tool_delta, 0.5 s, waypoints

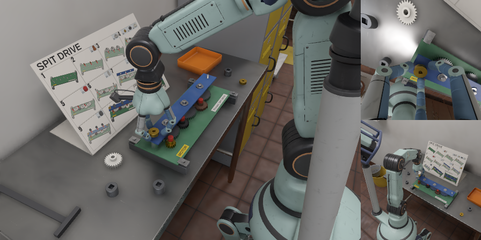R -68 539 556, 1 100 0, 53 -1 85, 37, tips 0 -26 146, 23 13 146, -23 13 147. Base. Camera 1499, 1 67 75, 100 -1 0

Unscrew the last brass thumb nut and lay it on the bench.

R500500500501500586485t500504499i493496500m507496500 B500500500
